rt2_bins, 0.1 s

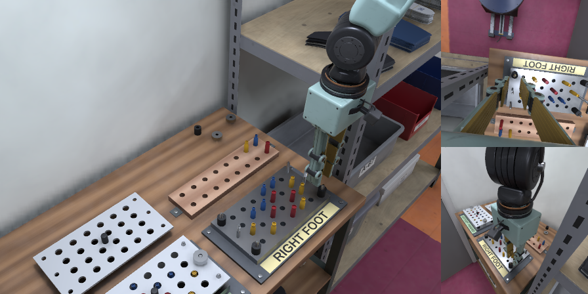R 638 351 946, 2 0 -100, -19 98 0, 31. Base. Camera 153 949 1688, 61 -41 -68, -54 -84 1

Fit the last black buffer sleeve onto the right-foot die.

0 144 133 129 128 126 125 211 128 128 128
